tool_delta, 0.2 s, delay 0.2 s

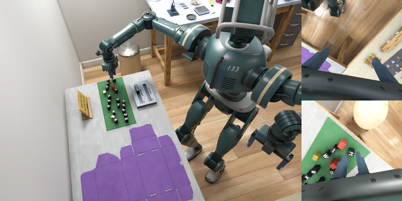R -273 970 1017, 0 100 0, 35 0 93, 23. L 387 790 383, 0 100 0, 66 0 -75, 110. Base. Camera 1031, -3 77 64, 100 4 0

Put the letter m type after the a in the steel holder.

R502501501500500561500 B500500500
